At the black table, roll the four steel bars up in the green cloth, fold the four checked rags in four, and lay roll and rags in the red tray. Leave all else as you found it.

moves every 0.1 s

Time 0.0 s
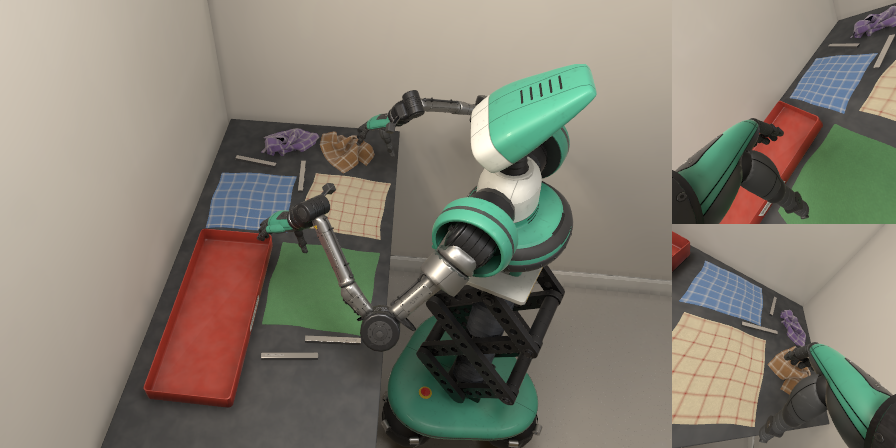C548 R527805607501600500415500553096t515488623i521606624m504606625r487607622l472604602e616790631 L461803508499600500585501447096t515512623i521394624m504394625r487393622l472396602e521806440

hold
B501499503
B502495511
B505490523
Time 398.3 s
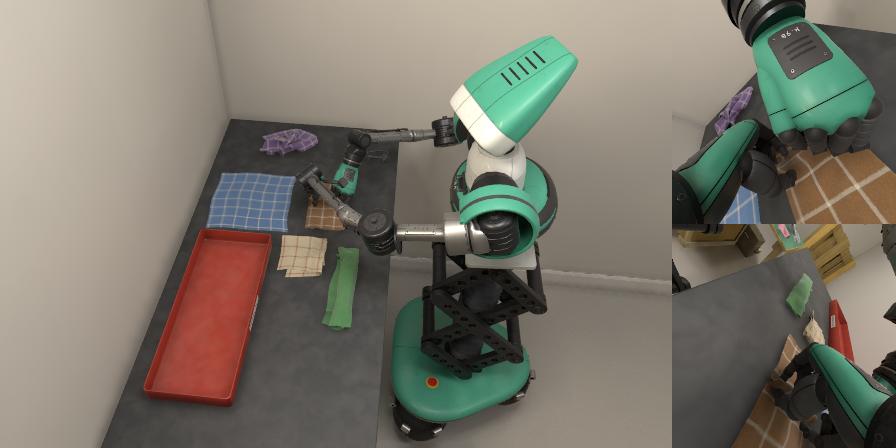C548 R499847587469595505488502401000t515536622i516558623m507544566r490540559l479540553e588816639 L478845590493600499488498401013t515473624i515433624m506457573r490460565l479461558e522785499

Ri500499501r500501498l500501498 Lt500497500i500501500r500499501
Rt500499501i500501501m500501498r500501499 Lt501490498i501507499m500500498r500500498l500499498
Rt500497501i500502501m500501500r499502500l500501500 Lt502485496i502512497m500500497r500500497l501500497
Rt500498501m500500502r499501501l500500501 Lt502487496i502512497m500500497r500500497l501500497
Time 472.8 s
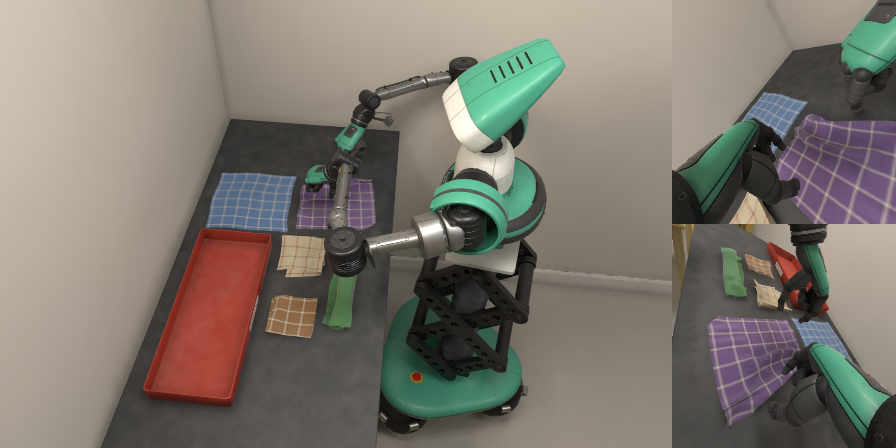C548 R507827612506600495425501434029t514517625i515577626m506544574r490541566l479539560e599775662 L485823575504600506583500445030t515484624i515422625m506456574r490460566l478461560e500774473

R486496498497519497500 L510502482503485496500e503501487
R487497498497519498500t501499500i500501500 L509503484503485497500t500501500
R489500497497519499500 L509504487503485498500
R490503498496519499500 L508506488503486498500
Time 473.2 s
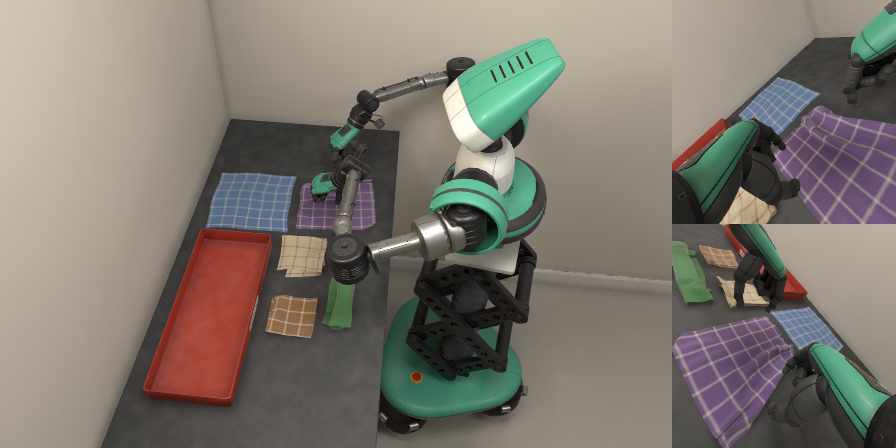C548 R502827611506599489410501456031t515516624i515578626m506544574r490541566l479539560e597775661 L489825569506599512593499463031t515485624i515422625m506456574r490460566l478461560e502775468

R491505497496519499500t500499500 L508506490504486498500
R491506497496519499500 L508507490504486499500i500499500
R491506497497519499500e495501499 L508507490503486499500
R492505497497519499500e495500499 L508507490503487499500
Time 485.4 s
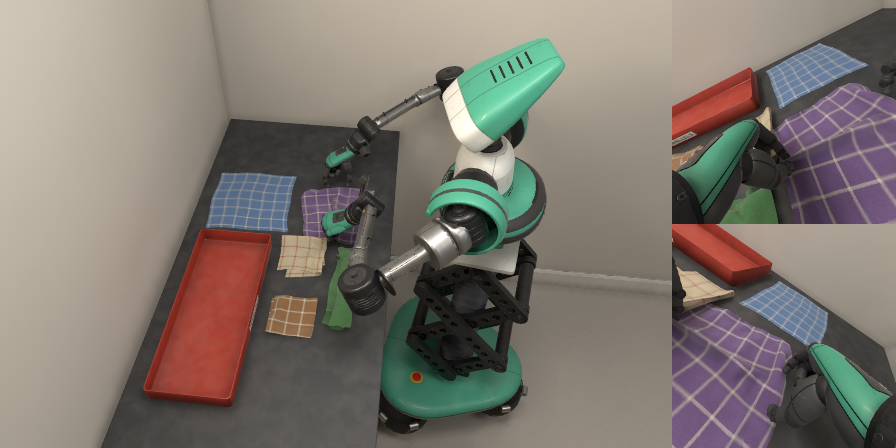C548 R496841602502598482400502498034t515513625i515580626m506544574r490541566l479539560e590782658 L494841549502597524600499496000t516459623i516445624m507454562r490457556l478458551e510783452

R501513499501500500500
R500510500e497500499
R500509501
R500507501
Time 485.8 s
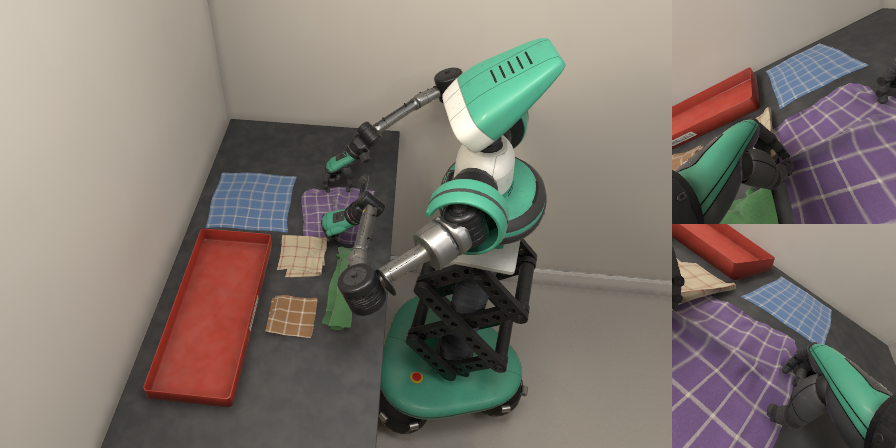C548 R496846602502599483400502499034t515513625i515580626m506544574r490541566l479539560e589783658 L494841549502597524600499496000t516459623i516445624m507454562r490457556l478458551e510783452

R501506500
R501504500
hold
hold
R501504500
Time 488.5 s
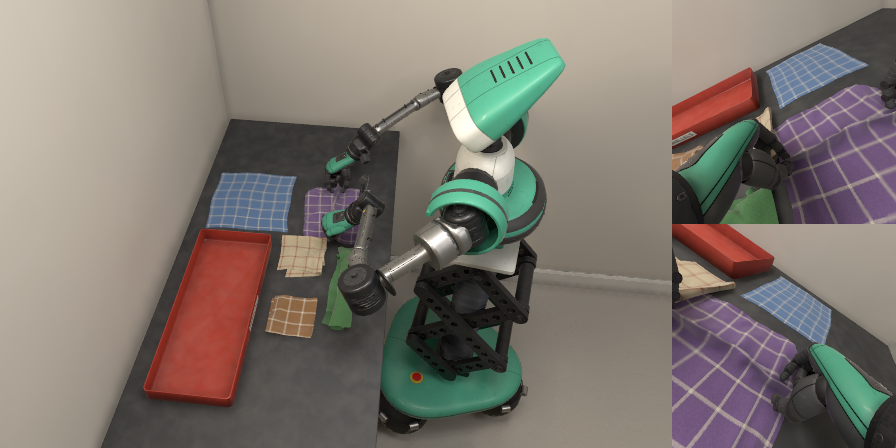C548 R496847602501599483400501499006t516532623i516561623m507544572r490540564l479539558e589783658 L494841549502597524600499496000t516459623i516445624m507454562r490457556l478458551e510783452

Rt501514496i502486496m500500497r500500497l501501497
Rt500505499i500496499m500500497r500500497
Rt500502500i500498500m500500497r500500497l500500498
Rt500501501i500499501m500500497r500500497l500500498
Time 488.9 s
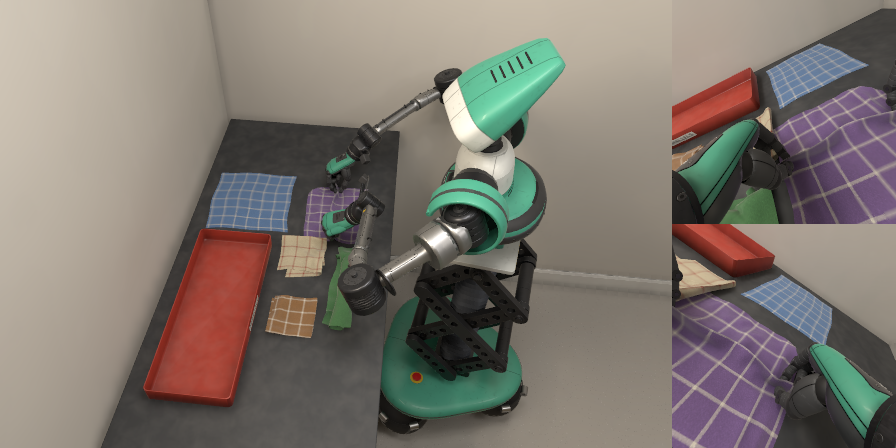C548 R496847602502599483400502499000t516539621i517554622m507544569r490540561l479540555e589783658 L494841549502597524600499496000t516459623i516445624m507454562r490457556l478458551e510783452

Rm500500497l500500498
Rm500500497r500501497l500501498
Rt500504499i500497499m500500497
Rt500503500i500498500m500501498l500501499
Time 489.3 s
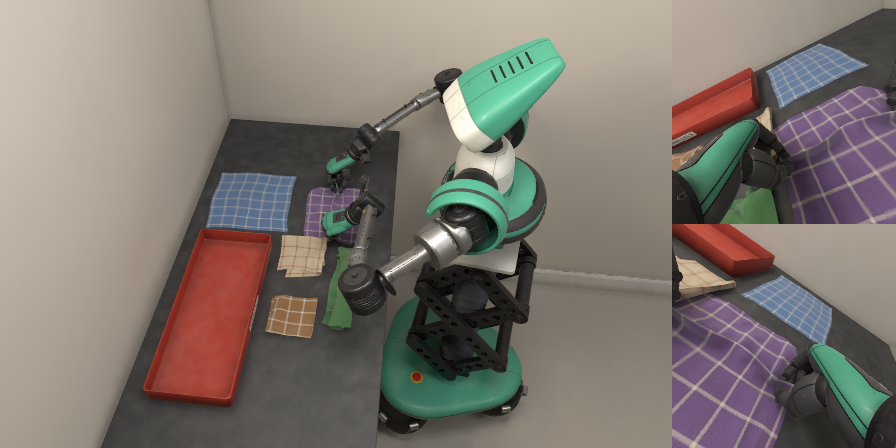C548 R496847602502599483400502499000t516538622i517554623m507544565r490541557l479540552e589783658 L494841549502597524600499496000t516459623i516445624m507454562r490457556l478458551e510783452

Rt500502500m500501498r499501499l500501499
Rt500501500i500499500
Ri500500501m500500501r500501500
Rt499499501i499501501m500500502r500500502l501500501
Rt499498501i499502501m500499504r500500503l501499503
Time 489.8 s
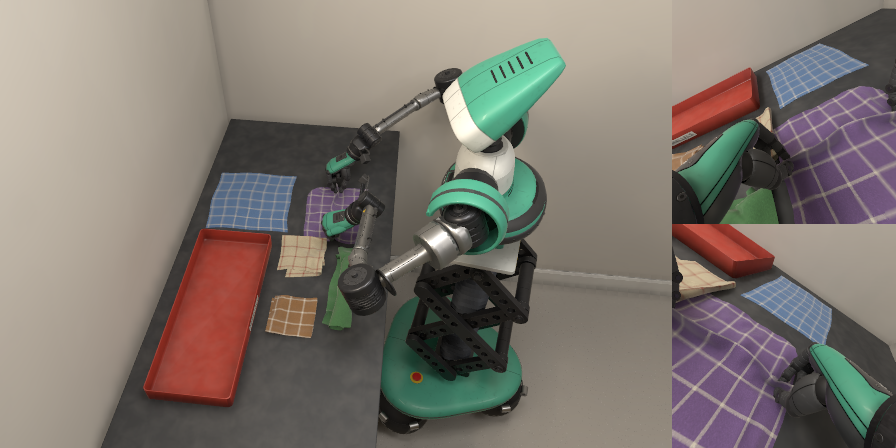C548 R496847602502599483400501499000t516537623i517553624m507545564r490542557l478541551e589783658 L494841549502597524600499496000t515459623i516445624m507454562r490457556l478458551e510783452

Rm500499504r500499503
Rm500499504r500499503l500499503
Ri499503501m499500503r500499503l500499503
Rm499500503r500500503
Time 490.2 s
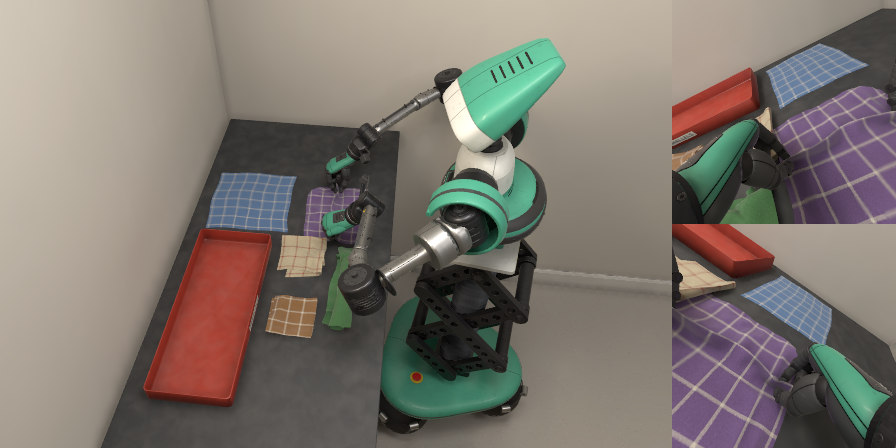C548 R496847602502599483400502499000t516537623i517553624m507543569r490541561l479540555e589783658 L494841549502597524600499496000t515459623i516445624m507454562r490457556l478458551e510783452

Rt499498501l500500502
Rm500500502r500500502
hold
Rm500500501l501499501
Rm500500501
Rr500500501
hold
hold
Rm500500501
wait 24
Rt500499500i500501500
Rt500504499i501497499m500500499r500500499
Rt500509497i501492497m500500497r500500497l500501498
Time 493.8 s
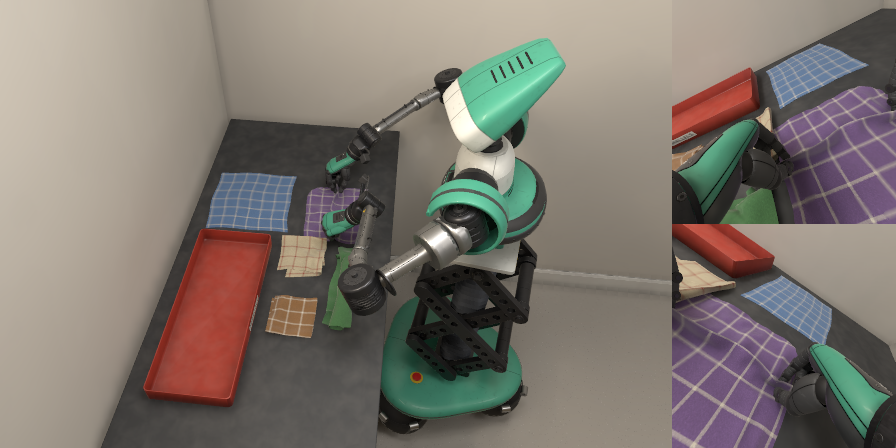C548 R496847602502599483400502499000t516538623i517554624m506544573r490541564l479539558e589783658 L494841549502597524600499496000t515459623i516445624m507454562r490457556l478458551e510783452

Rt501511496i502490496
Rm500500497r500500497l501500497
Rm500500497r500500497l501501498
Rm500500497l500501498
Rm500500497r500500497l500500498
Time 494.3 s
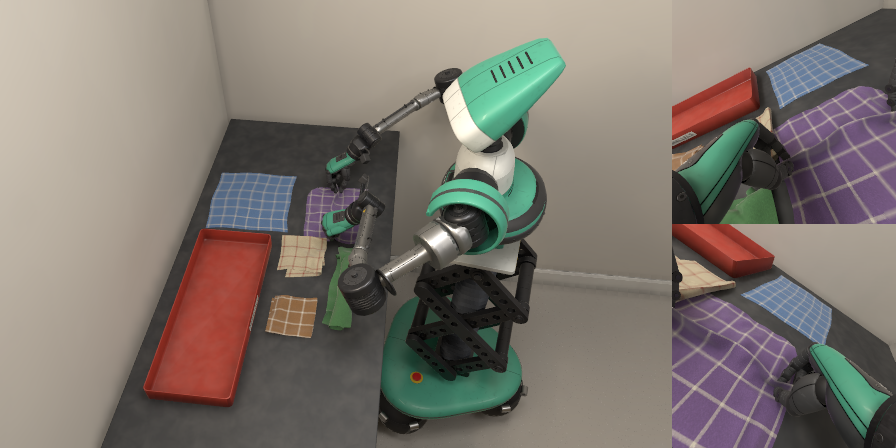C548 R496847603502599483400502499000t516538623i517553624m506544568r490541560l479540554e589783658 L494841549502597524600499496000t515459623i516445624m507454562r490457556l478458551e510783452

Rm500500497l500500498
Rm500500497r500501497l500501498
Rm500500497
R500502500m500501498l500501499 L499500501
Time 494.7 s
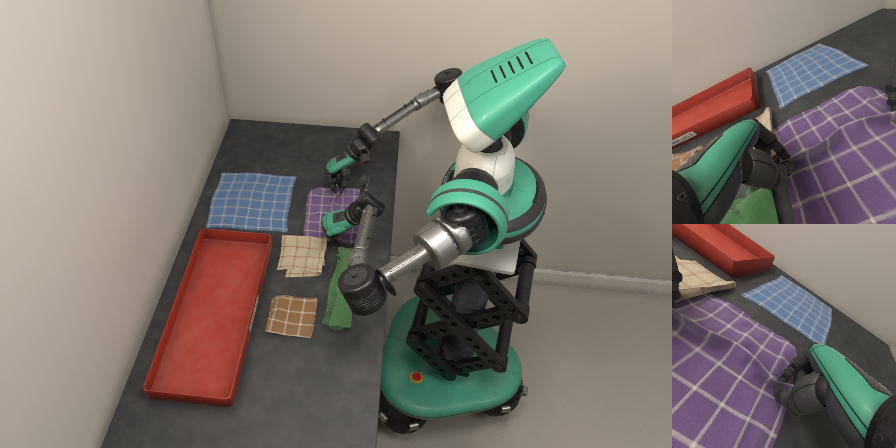C548 R496847603502599483400502499000t516538623i517553624m506544564r490541557l479541552e589783658 L494841549502597524600499496000t515459623i516445624m507454562r490457556l478458551e510783452

R500499501m500501498r499501499l500501499 L499498502
R500495503500501500500 L499495503
R500487506r500502499 L498490506499501500500e495493506
R500479508500502500500 L498485509498502500500
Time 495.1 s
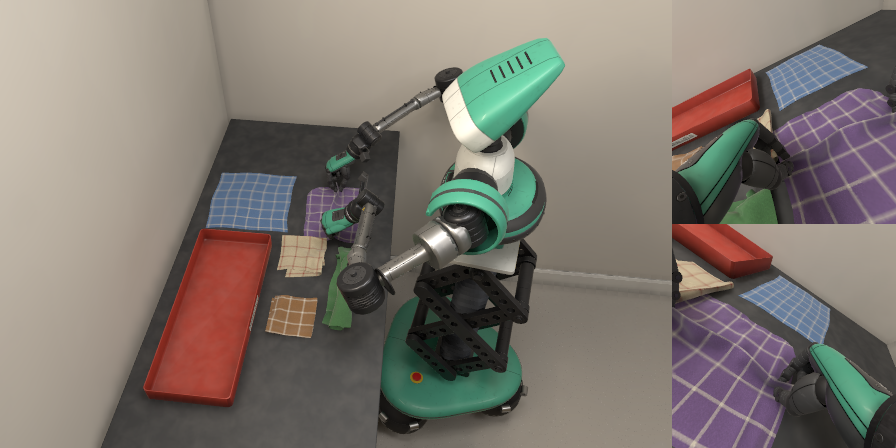C548 R496845603502599483400502499000t516538623i517553624m506545563r490542556l478542551e590782658 L494839550502597524600498496000t515459623i516445624m507454562r490457556l478458551e509782453

R500472510500503500500 L497480511498502500500
R499469510500504500500 L496477511498502500500
R497466510500503500500 L493474510498502500500
R495466510500503500500 L491471510498503500500
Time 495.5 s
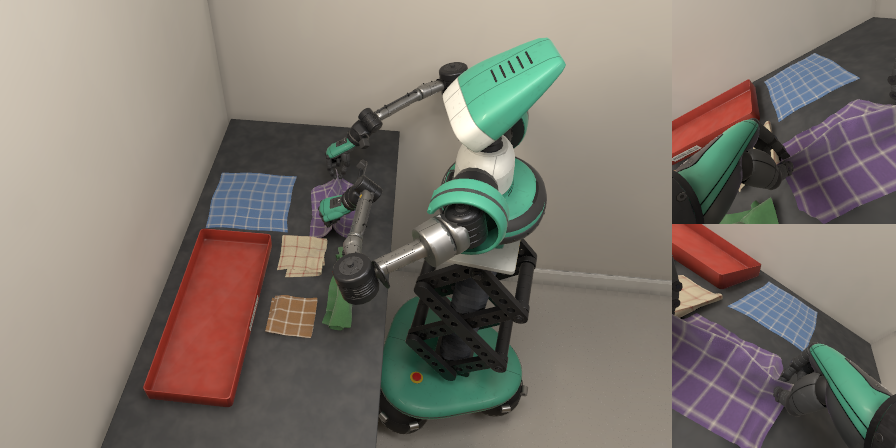C548 R496833608501599483400501504000t516538623i518553624m506545562r490543556l478542551e592778660 L492830555503598521600498493000t515459623i516445624m507454562r490457556l478458551e506779457

R493465509500503500500 L490468509
R491465509500503500500 L488467508499502500500e494484507
R488469508500503499500 L484470507499502500500e495484506
R483474507500502500500 L480476507e496488506
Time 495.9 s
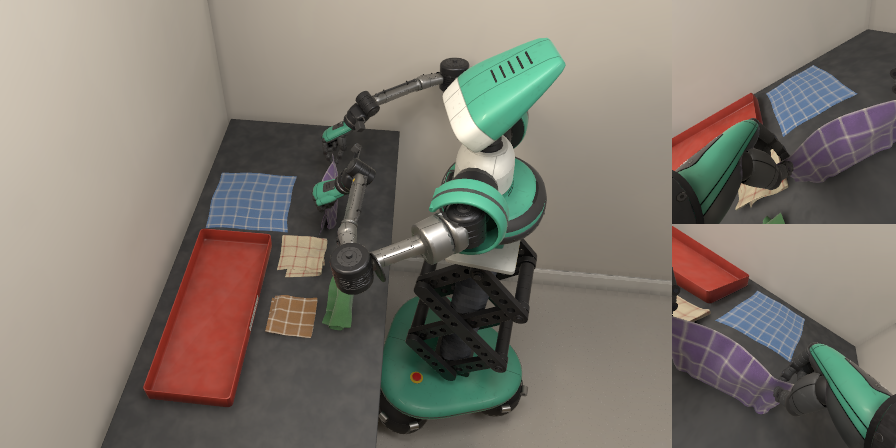C548 R492819611500598483400502508000t516538623i518553624m506545562r490543556l478542551e591774660 L487818558504598519600498490000t515459623i516445624m507454562r490457556l478458551e504773460

R477482506500502500500 L475483506499501501500e497493506
R473488506 L471488505e497494505
R470491505500502501500 L469491505500501501500e497494506
R470493504 L469493505500501501500
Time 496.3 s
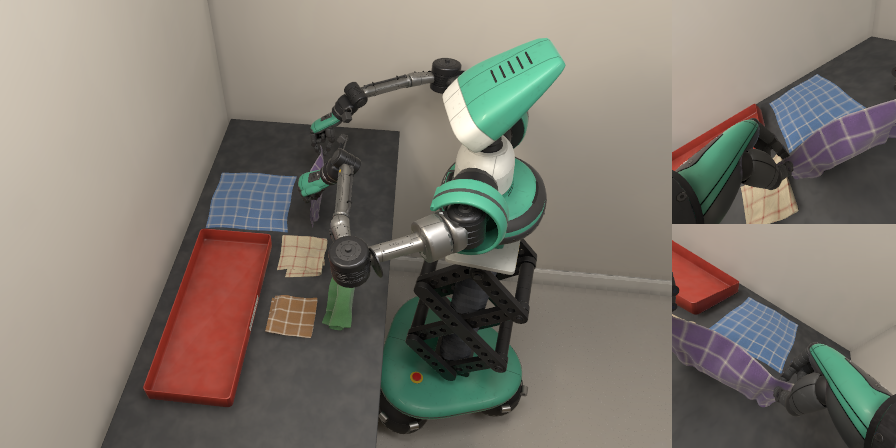C548 R484814613500598482401502510000t516538623i518553624m506545562r490543556l478542551e583773658 L478813560503598518599499489000t515459623i516445624m507454562r490457556l478458551e503770463

R472493504e478497491 L471494504
R476494504501501501500e482496492 L475494503500501501500
R483496503e488497494 L482496503
R490498501500501501500 L489498502500500501500
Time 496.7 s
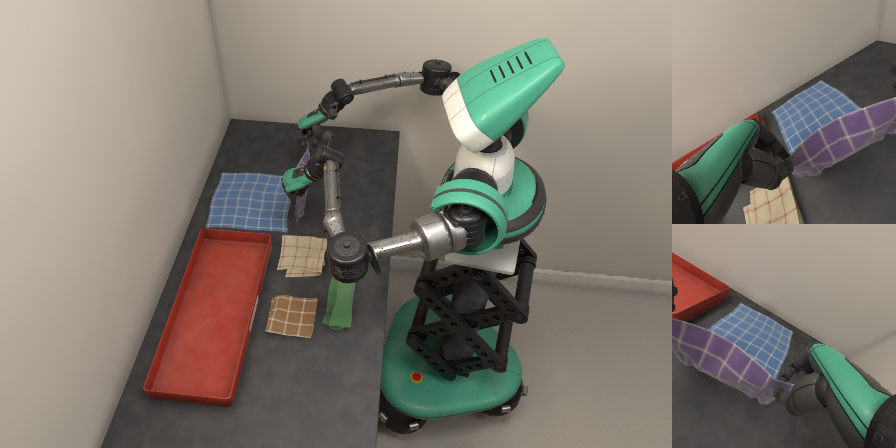C548 R472812615499599483401501512000t516538623i518553624m506545562r490543556l478542551e575772654 L466810562503598517599499487000t515459623i516445624m507454562r490457556l478458551e502769465

hold
R499500500 L499499500
hold
hold
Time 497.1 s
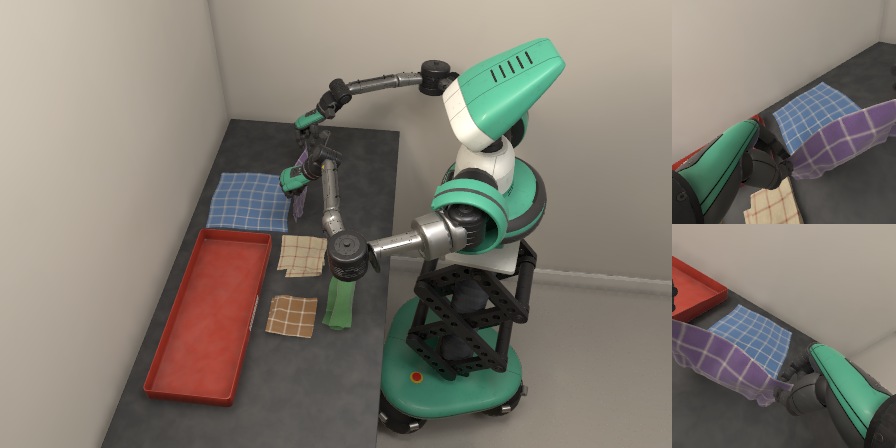C548 R471812615498598482401500512000t516538623i518553624m506545562r490543556l478542551e574772654 L465810562502598517599500488000t515459623i516445624m507454562r490457556l478458551e502769466

hold
hold
hold
hold
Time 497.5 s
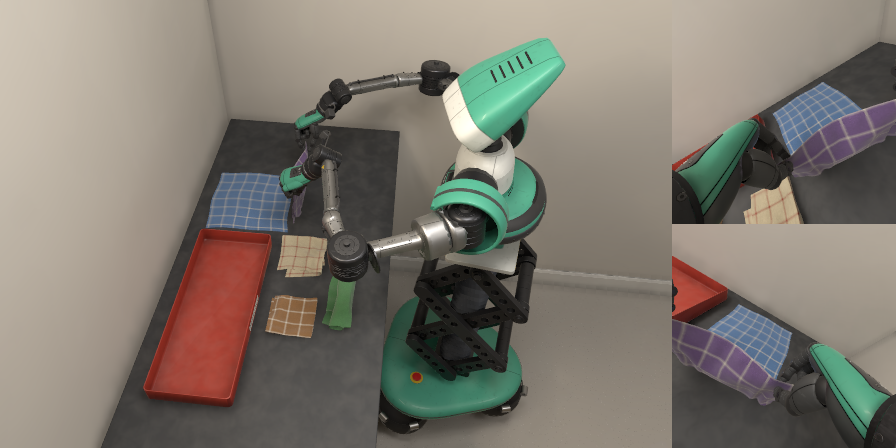C548 R471812615498598482401500512000t516538623i518553624m506545562r490543556l478542551e574773654 L465810562502598517599500488000t515459623i516445624m507454562r490457556l478458551e502769465

hold
hold
hold
R500502501500500501500 L500502500500500501500
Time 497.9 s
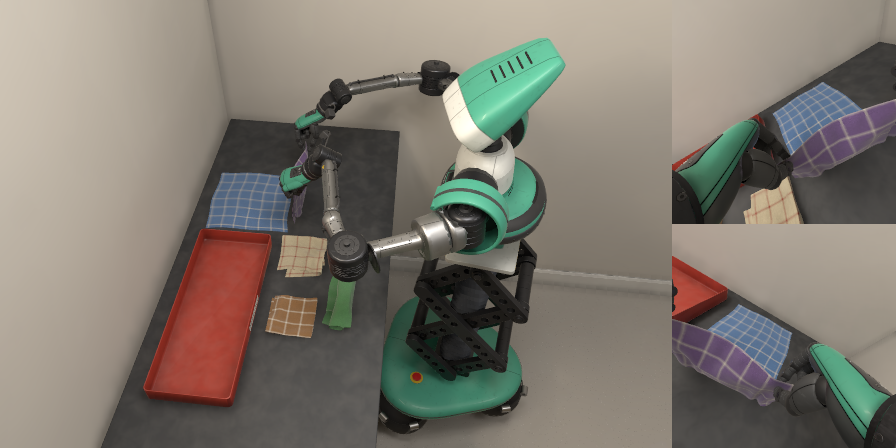C548 R471812615498598482401500512000t516538623i518553624m506545562r490543556l478542551e574773654 L465810562502598517599500488000t515459623i516445624m507454562r490457556l478458551e502769465

R500506501501500503500 L500506500500500503500
R500512501501500506500 L500512499501500506500
R500516500501500508500 L500517499501500508500
R503521500501500509500 L503521498501500509500
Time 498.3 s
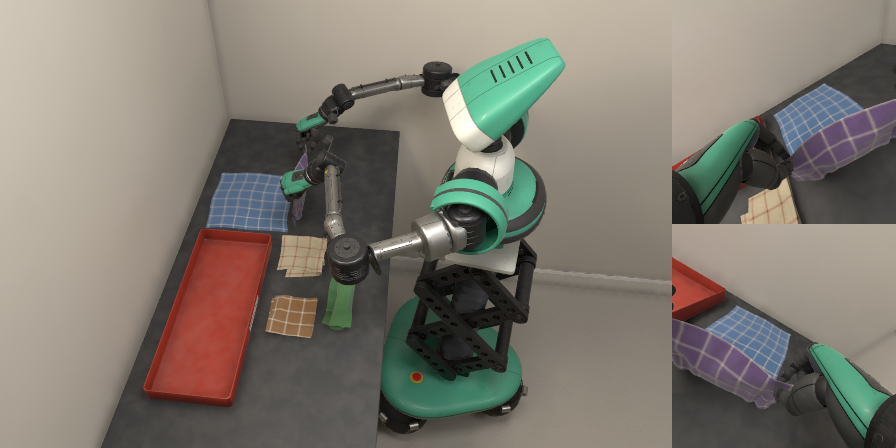C548 R471816616491598484401493512000t516538623i518553624m506545562r490543556l478542551e577775655 L464814562495598518599507488000t515459623i516445624m507454562r490457556l478458551e502771464

R508523500501500509500 L508523498501500509500
R515524499501500508500 L514524497501500508500
R519523498500500506500 L519523497501500506500
R522523497500500505500 L522523497501500505500
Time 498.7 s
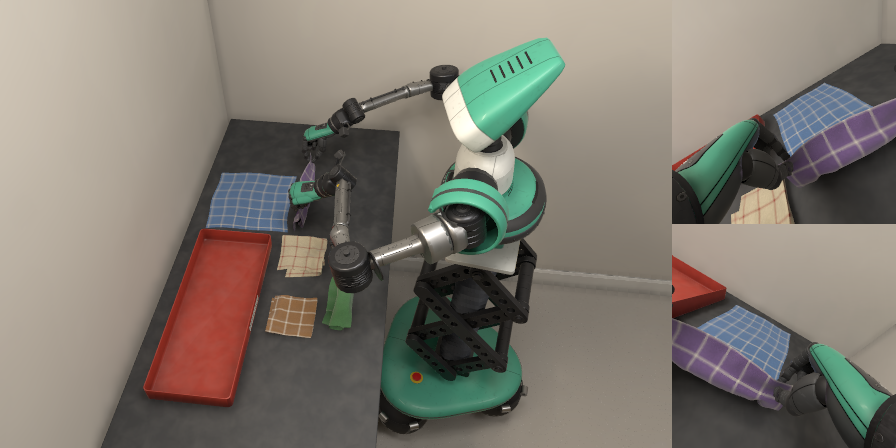C548 R475825615481597485402483512000t516538623i518553624m506545562r490543556l478542551e585779657 L468824561485597519598518488000t515459623i516445624m507454562r490457556l478458551e504777462

R523523497500500505500 L523522497501500505500
R523522497500500505500 L524522498500500505500e502510500
R523521497500500505500 L524522498500500505500
R524520497500500505500 L524521498500500505500
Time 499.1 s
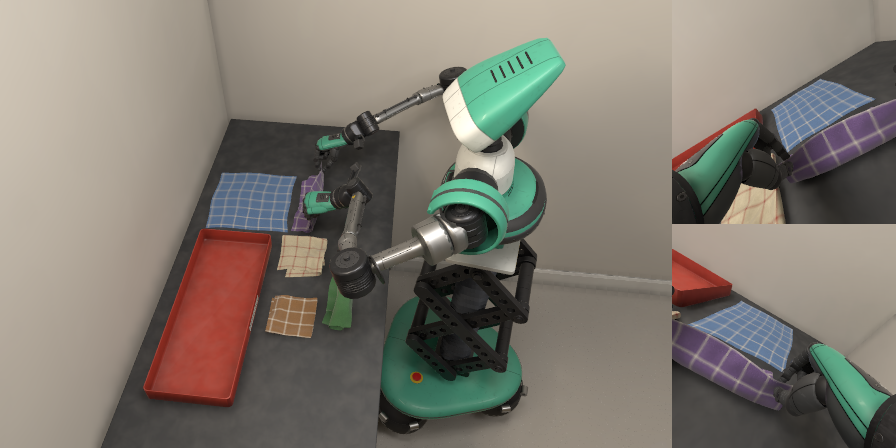C548 R483833614475596485404477512000t516538623i518553624m506545562r490543556l478542551e594782659 L476831560479596520596524488000t515459623i516445624m507454562r490457556l478458551e505781462

R524520497501500506500 L524520496501500505500
R524518496501500506500e522503502 L524517497501500506500
R524516496501500506500e521502502 L524516497501500506500
R524513497500500505500 L524513497500500505500
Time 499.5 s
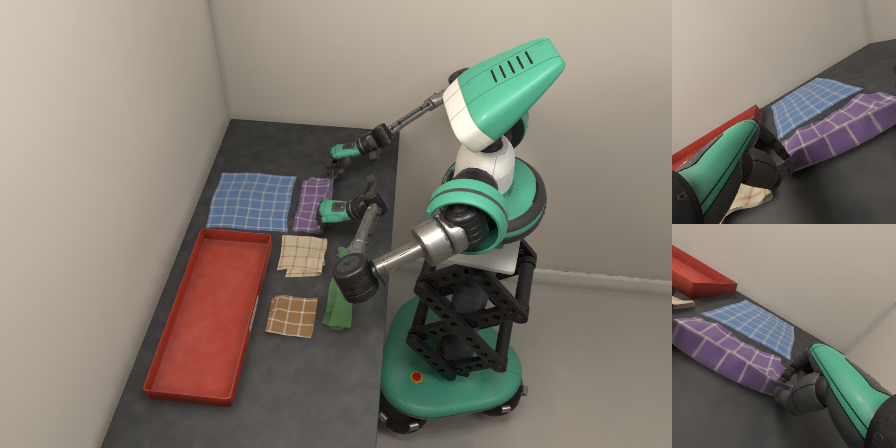C548 R493841613466593487406468512000t516538623i518553624m506545562r490543556l478542551e603784660 L486839559471593521594532489000t515459623i516445624m507454562r490457556l478458551e506787463

R523511497500500504500 L523511497500500504500e502510505
R520507498500500503500 L520507498500500503500e501507505
R517506498 L517506498500500502500e501506505
R512504498500500501500 L513504498500500501500
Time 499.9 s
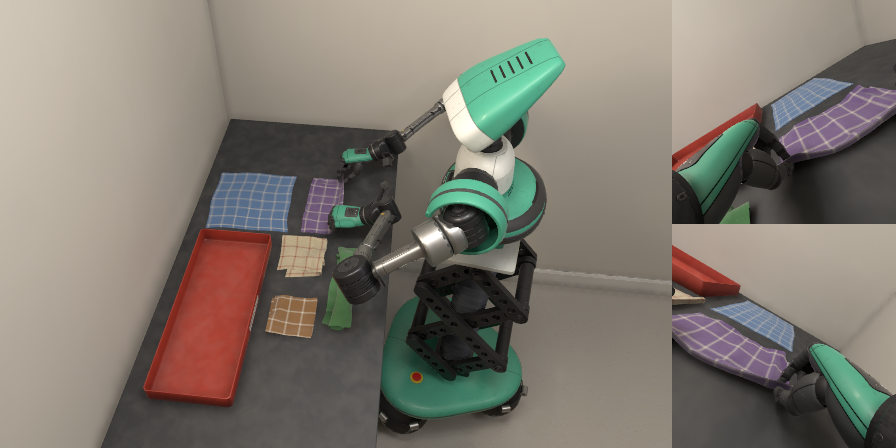C548 R501844612462592487408463511000t516538623i518553624m506545562r490543556l478542551e610784660 L495843558467592521592536489000t515459623i516445624m507454562r490457556l478458551e507791465

R507502499 L508501499
R504501499 L504501499500500501500
hold
L500500500
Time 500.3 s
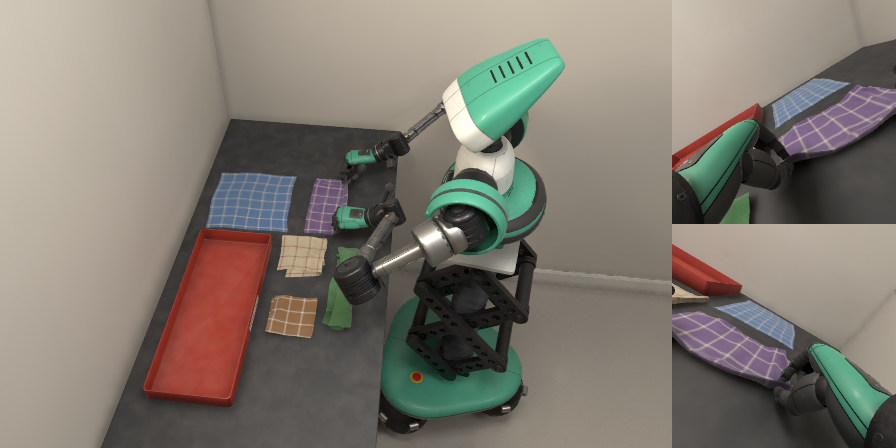C548 R503845612462591487408463511000t516538623i518553624m506545562r490543556l478542551e611784660 L497844557465591522592538489000t515459623i516445624m507454562r490457556l478458551e507792465

hold
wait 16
Rt501514495i502487495m500500501 L500500500500500499500t501486495i502513495m500501501
R500499500500500499500t502523490i503478489r499499501 Lt503477490i504522490
R501499500500500498500t501520492i502481491r499500500 L501500500500500498500t502482492i503517493
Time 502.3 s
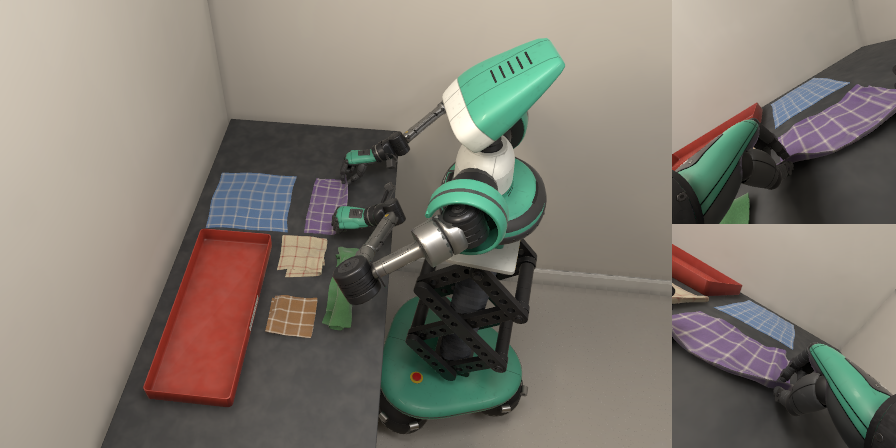C548 R503845612462592487408463512000t516538623i518553624m506545563r490543556l478542551e611784660 L497844557466592522592537489000t515459623i516445624m507455563r490457556l478458551e507792465

R501500500500500497500t501518493i501483492 L501499500500500497500t502484493i503515494
R502500500499500496500t501513495i501488495m500500502r500499502l500499501 L502499499499500496500t501489496i502510496m499500502r500501502l500501501
R502500500499500495500t499502499i498498499m500499507r500499504l501498505 L502499499499500495500t500500499i500501499m499500504r500502506l500501503
R502499500500500495500t499493501i495508501m500499508r500498508l501497506 L502500500499500495500t499509501i498493501m500500507l501502507
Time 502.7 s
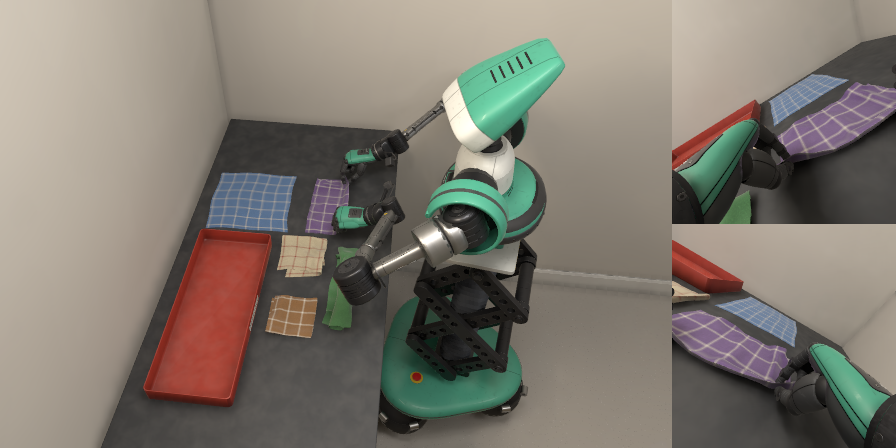C548 R504845612467593486406468512000t514539623i519553624m506544566r490542558l478541553e611783661 L497844557471593521594532488000t515460623i517445624m506456565r490458558l478459552e507791465

R502500499500500495500i497508501m500500506r500499504l501498506 L502500500500500495500t500508501i499494501m500501505
R502500499499500495500t501489501i497512501m500500505r500500502 L502500500500500495500t500511501i499490501m500500503r500500502l500501504
R502500500499500494500t500496501i498504501m500500502r500500502 L502499500499500494500t500505501i499496501m500500502r500500502l500500502
R502500501499500493500t500495500i499505500m500500501l500500501 L502499500499500493500t500505500i499495500m500500502r500500502
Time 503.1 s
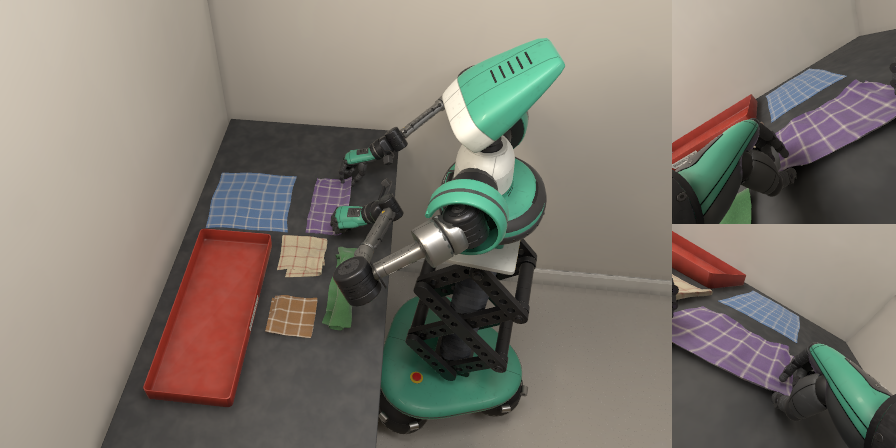C548 R505845611474595486404475512010t515529624i515564626m506544574r490541563l479539559e610782661 L498844557478595520596525488010t515470624i515436625m506456571r490459563l478461559e508791464

R502499500499500492500t500498500i500502500r500500502 L503500500499500492500t500502500i500498500m500500502r500500502
R504500499499500491500t500495500i500505500r500500502 L503500499499500491500t500504500i500496500m500500502r500500502
R505500499499499490500t500498500i500502500 L504500499499500490500t500502500i500498500e498494497
R506500499499499490500t500496500i500504500r500499501 L506500499499500489500t500504500i500496500m500500501r500501501
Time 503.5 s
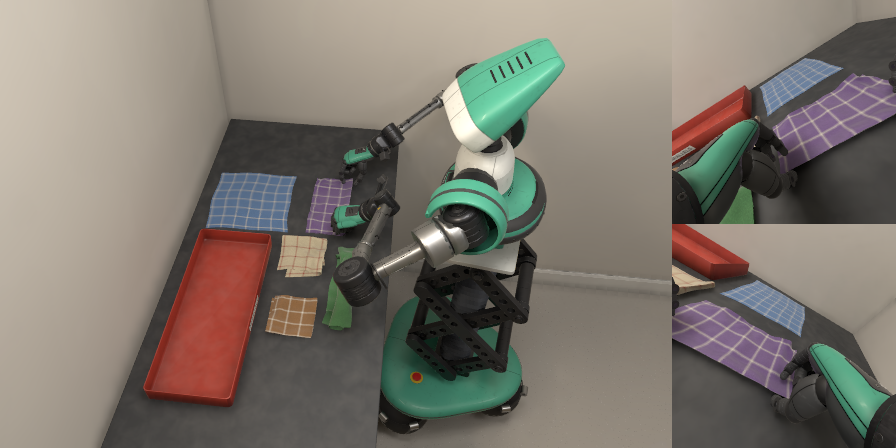C548 R507845611485598484402487512015t515526624i515568626m506544574r490541566l478539559e608781661 L500844557489598519598513488015t515474625i515432625m507456573r490459565l479461559e507790463

R507499499499500490500t500498500i500502500 L508499499499500490500t500502500i500498500
R510497499499500491500t500496500i500504500 L510497499498500491500t500504500i500496500
R511494499499500492500t500498500i500502500 L511494499499500493500i499498500
R511489499500500494500t500497500i499503500 L511490499499500495500t500503500i499498500
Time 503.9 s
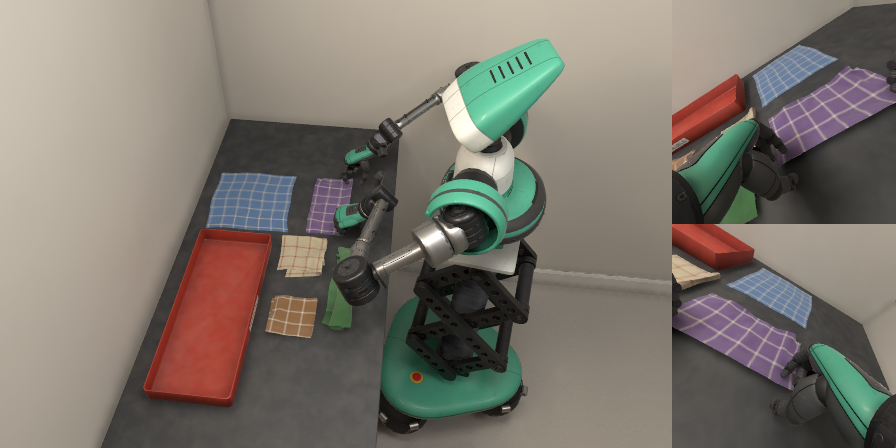C548 R511845611497598482401500512020t515522624i515571626m506544574r490540566l478539559e607779661 L504843557502598517599500488020t515478624i515429625m507456574r490460566l479461559e507788462

R509484498 L508485499500501497500t500502500i500498500
R505481498501497499500i500502500 L504481500499503499500
R502481497502494501500t500498500 L499480501499505500500t500501500
R499483496503490501500 L494483503499510501500t500501500i500499500
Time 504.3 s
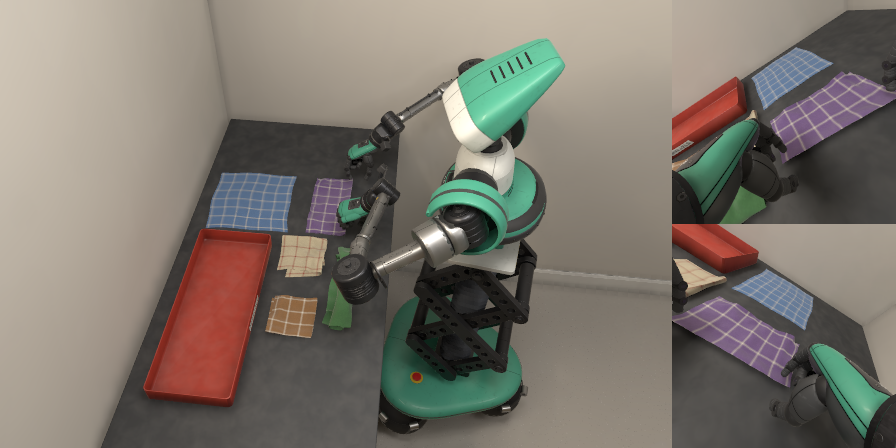C548 R513838610500599484400502509023t515520624i515573626m506544574r490540566l478539559e608776662 L506836556504599516599498484023t515479624i515427625m507456574r490460566l479461559e506786462

R498487494504487501500i500501500 L489487505499513501500e499486493
R497491493505484501500 L486490506498516502500e499484493
R497493492505482502500i500501500 L485492507497518502500t501501500i500499500
R497494491505481502500 L484494507497519502500
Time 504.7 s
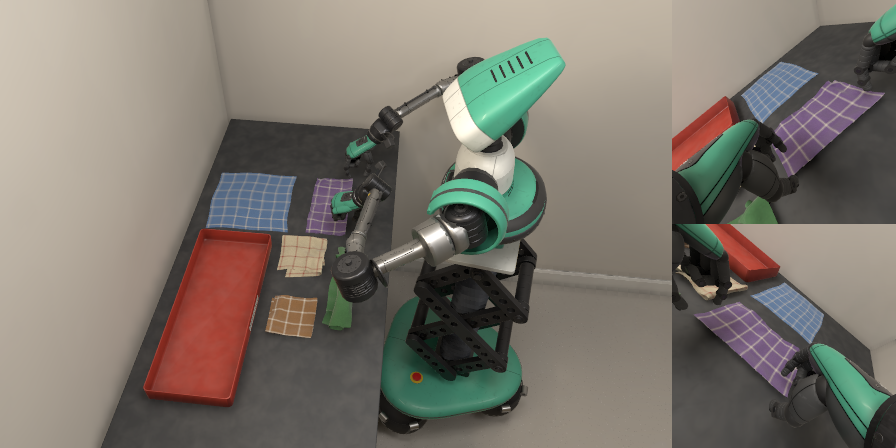C548 R512834608501600490401500488025t514519624i515574626m506544574r490540566l478539559e607775662 L502832559505599512593499464024t515480624i515426625m507456574r490460566l479461559e506780459

R497493492505482502500t501499500i500501500 L485494507498519501500t500502500i500499500
R497493492506482502500 L485493506498518501500
R497494492506482502500t500498500i500501500 L485493506498518501500i500499500
R497494491506481502500t500499500 L485493507498518501500
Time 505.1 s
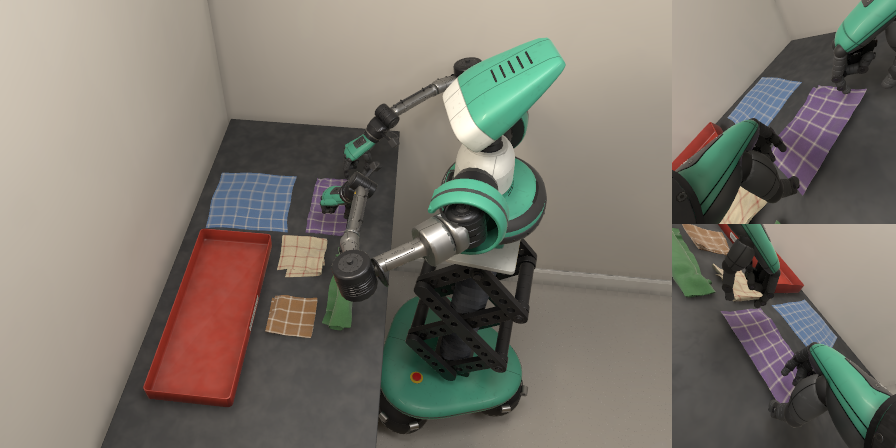C548 R511831605500600498407499463026t515518624i515575626m506544574r490540566l478539559e603775662 L496830561506600507581499442026t515482624i515425625m507456574r490460566l479461559e506777458

R497494492505481502500t500499500i500501500 L485494507498519501500t500501500i500499500
R496495491505482502500 L485494509498519502500
R496496491505482502500e487498499 L486496510499519502500e496492505
R495498489505482503500 L488498513499518503500
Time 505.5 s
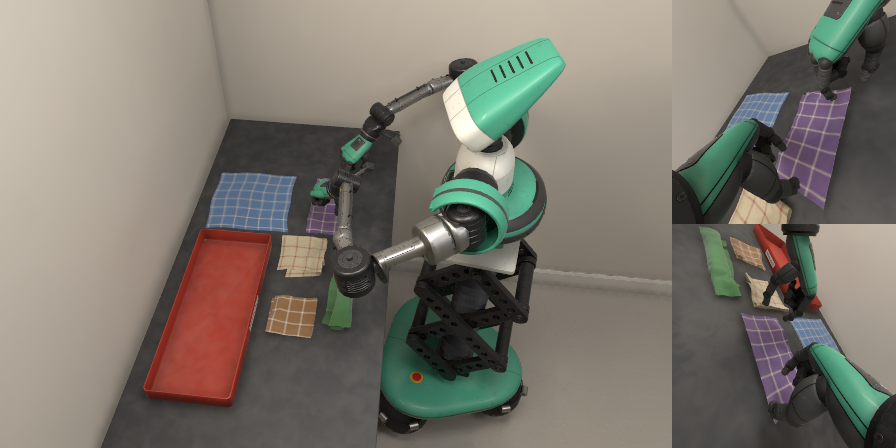C548 R510829601497600505420501441028t515518624i515576626m506544574r490540566l478539559e599775661 L490828565505600502563499423027t515482624i515424625m507456574r490460566l479461559e505774459

R494500489504482504500t500499500 L489501514499518503500
R493502487503481505500 L491502517499518503500
R493503487503481505500 L492503518499518502500
R493504487503482505500 L492504519500519503500
